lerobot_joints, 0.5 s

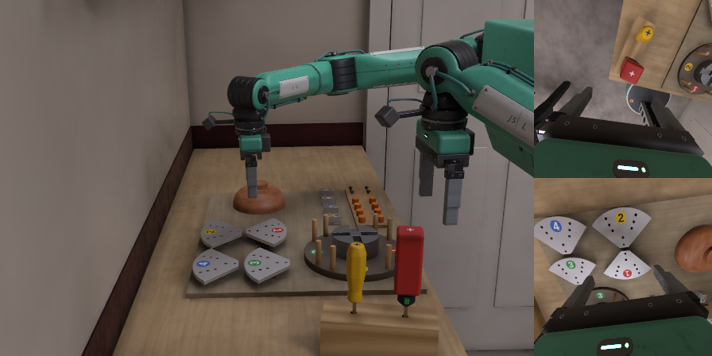R joints 83 15 -82 69 -98 93 -127, 702 -53 155, 0 0 -100, 0 -100 0, 110. L joints 48 74 -25 123 94 -115 44, 430 417 276, 0 0 -100, 0 -100 0, 110. Torso joints 695. Base. Camera 743 1322 635, -5 -95 -32, -100 6 -2
{"right_j1.pos": 83.0, "right_j2.pos": 15.3, "right_j3.pos": -82.4, "right_j4.pos": 68.7, "right_j5.pos": -98.5, "right_j6.pos": 92.9, "right_j7.pos": -127.2, "right_grip.pos": 100, "left_j1.pos": 47.6, "left_j2.pos": 74.0, "left_j3.pos": -25.4, "left_j4.pos": 123.2, "left_j5.pos": 93.5, "left_j6.pos": -115.2, "left_j7.pos": 43.7, "left_grip.pos": 100, "t1.pos": 694.6, "forward.pos": 0.0, "left.pos": 0.0, "turn_left.pos": 0.0}

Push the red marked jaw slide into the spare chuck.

{"right_j1.pos": 82.2, "right_j2.pos": 24.2, "right_j3.pos": -81.8, "right_j4.pos": 82.3, "right_j5.pos": -97.7, "right_j6.pos": 93.8, "right_j7.pos": -122.0, "right_grip.pos": 32, "left_j1.pos": 47.6, "left_j2.pos": 73.9, "left_j3.pos": -25.4, "left_j4.pos": 123.2, "left_j5.pos": 93.6, "left_j6.pos": -115.2, "left_j7.pos": 43.8, "left_grip.pos": 100, "t1.pos": 694.5, "forward.pos": 0.0, "left.pos": 0.1, "turn_left.pos": 0.0}
